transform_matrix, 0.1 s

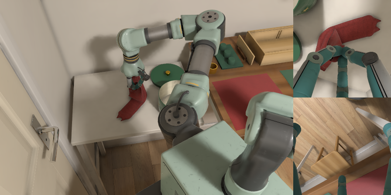R 378 59 154, 0 0 -100, 0 100 0, 142, tips 0 -82 147, 71 41 147, -71 41 147. L 93 601 123, 0 0 -100, -78 -63 0, 0, tips 0 6 147, 7 -3 148, -8 -4 146. Base. Camera -197 -73 884, 30 58 -75, 87 -50 -4
right matrix: -1.000 0.000 -0.002 0.378 0.000 1.000 -0.002 0.059 0.002 -0.002 -1.000 0.154; gripper: 0.142; thumb: 0.000 -0.082 0.147; index: 0.071 0.041 0.147; middle: -0.071 0.041 0.147
left matrix: 0.626 -0.780 0.001 0.093 -0.780 -0.626 -0.001 0.601 0.001 0.000 -1.000 0.123; gripper: 0.000; thumb: 0.000 0.006 0.147; index: 0.007 -0.003 0.148; middle: -0.008 -0.004 0.146
base: 0.000 0.000 0.000

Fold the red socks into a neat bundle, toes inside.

right matrix: -1.000 0.000 -0.001 0.379 0.000 1.000 -0.001 0.059 0.001 -0.001 -1.000 0.154
left matrix: 0.481 -0.876 0.000 0.062 -0.876 -0.481 -0.002 0.590 0.002 0.002 -1.000 0.123; gripper: 0.010; thumb: 0.000 -0.010 0.137; index: -0.015 0.009 0.132; middle: 0.010 0.005 0.134
